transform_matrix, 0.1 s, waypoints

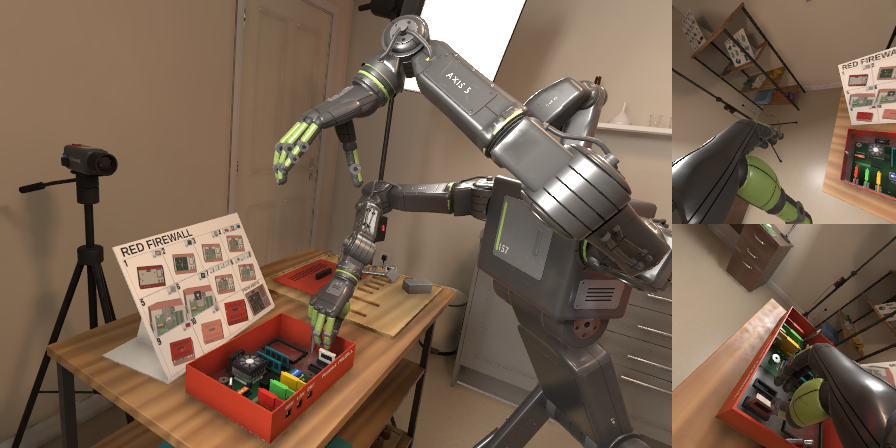R 477 -87 77, 9 3 -100, 68 73 8, 14, tips 14 32 124, 23 61 126, 6 61 125, -10 40 64, -21 39 58. L 578 120 479, 0 0 -100, -100 0 0, 96, tips 15 12 123, 21 -106 124, 4 -106 125, -13 -107 122, -28 -104 102. Base. Camera 709 723 568, -25 -93 -25, -97 23 11
right matrix: -0.727 0.681 0.094 0.477 0.685 0.728 0.026 -0.087 -0.051 0.083 -0.995 0.077; gripper: 0.014; thumb: 0.014 0.032 0.124; index: 0.023 0.061 0.126; middle: 0.006 0.061 0.125; ring: -0.010 0.040 0.064; little: -0.021 0.039 0.058
left matrix: 0.001 -1.000 -0.001 0.578 -1.000 -0.001 0.002 0.120 -0.002 0.001 -1.000 0.479; gripper: 0.096; thumb: 0.015 0.012 0.123; index: 0.021 -0.106 0.124; middle: 0.004 -0.106 0.125; ring: -0.013 -0.107 0.122; little: -0.028 -0.104 0.102
base: 0.000 0.000 0.000

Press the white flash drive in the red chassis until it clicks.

right matrix: -0.727 0.682 0.075 0.482 0.686 0.723 0.076 -0.082 -0.002 0.107 -0.994 0.056; thumb: 0.014 0.031 0.124; middle: 0.005 0.062 0.126; ring: -0.010 0.040 0.066; little: -0.021 0.039 0.059
left matrix: 0.001 -1.000 -0.001 0.578 -1.000 -0.001 0.001 0.120 -0.001 0.001 -1.000 0.479
